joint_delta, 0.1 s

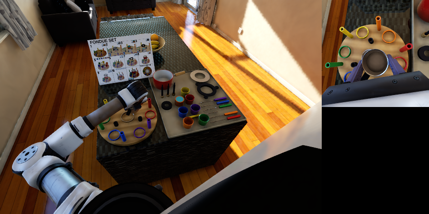R joints -37 73 91 116 136 91 -78, 752 -162 858, 51 2 -86, 2 -100 -1, 65. Torso joints 646. Base. Camera 238 -39 1434, 57 -33 -76, -50 -87 0

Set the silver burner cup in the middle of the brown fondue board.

R516488498474518542428490
